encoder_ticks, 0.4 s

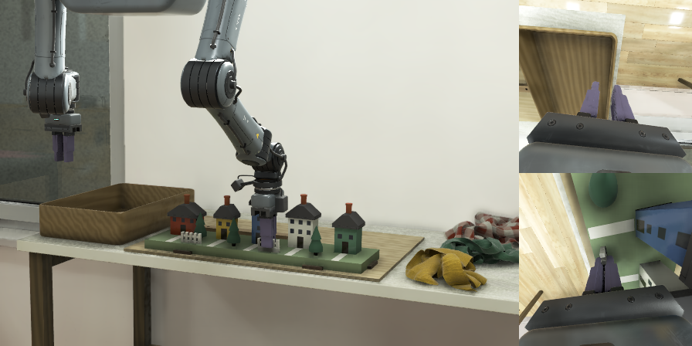R joints -34 -1 -1 99 4 -63 87, 199 -246 56, 4 -1 -100, 100 -1 4, 7. L joints -12 -5 28 110 15 -97 -50, 302 418 210, 0 0 -100, 12 99 0, 25. Torso joints 703. Base. Camera -1636 -990 517, 91 38 -15, 39 -92 1
1663,2042,2037,3170,2092,1336,3042,7,1906,1992,2364,3297,2214,947,1483,25,703,0,0,2048

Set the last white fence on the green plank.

1682,2026,2067,3148,2057,1317,3041,0,1906,1993,2365,3297,2214,946,1483,25,703,0,0,2048
